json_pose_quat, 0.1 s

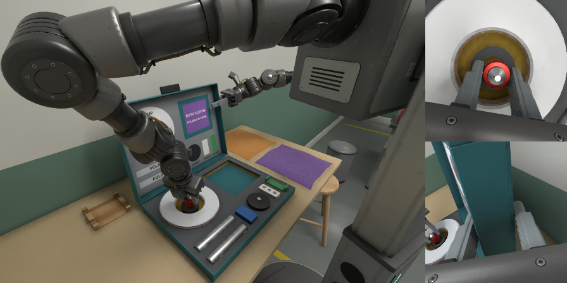R 554 156 261, 6 96 -26, 99 -10 -13, 40. L 264 389 60, 21 -27 -94, -79 -62 0, 30. Base. Camera -225 582 546, 77 -43 -47, -48 -88 2
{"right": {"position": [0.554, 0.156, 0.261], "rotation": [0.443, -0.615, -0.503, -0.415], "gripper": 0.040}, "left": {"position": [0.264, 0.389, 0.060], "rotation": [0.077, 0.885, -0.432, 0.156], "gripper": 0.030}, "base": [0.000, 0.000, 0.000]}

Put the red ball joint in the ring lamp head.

{"right": {"gripper": 0.039}, "left": {"position": [0.267, 0.390, 0.058], "gripper": 0.025}, "base": [0.000, 0.000, 0.001]}
